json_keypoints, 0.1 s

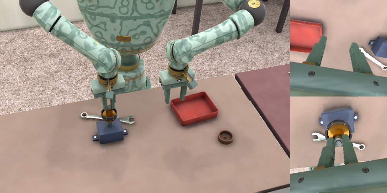R 446 -32 167, 0 0 -100, 40 -92 0, 16. L 430 201 204, 1 0 -100, 32 -95 0, 46. Base. Camera 1446 101 1192, -72 0 -70, -4 100 3
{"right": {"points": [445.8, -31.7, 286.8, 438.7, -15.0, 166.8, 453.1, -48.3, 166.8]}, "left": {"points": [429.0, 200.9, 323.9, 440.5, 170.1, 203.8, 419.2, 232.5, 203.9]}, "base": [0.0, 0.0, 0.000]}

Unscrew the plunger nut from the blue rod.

{"right": {"points": [445.3, -31.6, 286.3, 436.0, -9.9, 166.3, 454.8, -53.3, 166.3]}, "left": {"points": [428.8, 200.9, 324.0, 440.4, 170.0, 203.9, 419.0, 232.5, 204.0]}}
